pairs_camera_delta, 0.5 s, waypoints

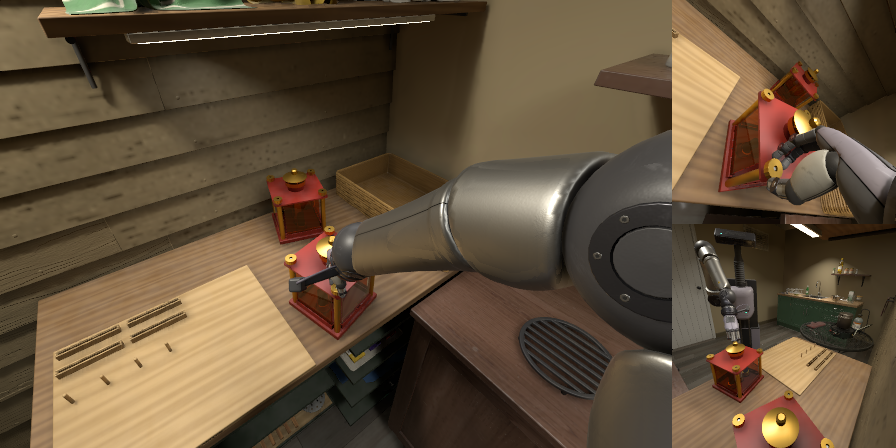R 4 116 564, 0 79 61, -15 -60 79, 17, tips 8 24 104, 21 55 105, 5 53 104, -9 36 47. Base. Camera 593, 0 -79 -61

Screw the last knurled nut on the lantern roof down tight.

position x=-2 y=-1 z=-1 rotation rx=+0.0 ry=-2.4 rz=-1.8 grip=+16 thumb thumb_x=+4 thumb_y=-7 thumb_z=+1 index index_x=-1 index_y=+7 index_z=+0 middle middle_x=+0 middle_y=+9 middle_z=+1 ring ring_x=+0 ring_y=-1 ring_z=+6 | base forward=+0 left=+0 turn_left=+0.0
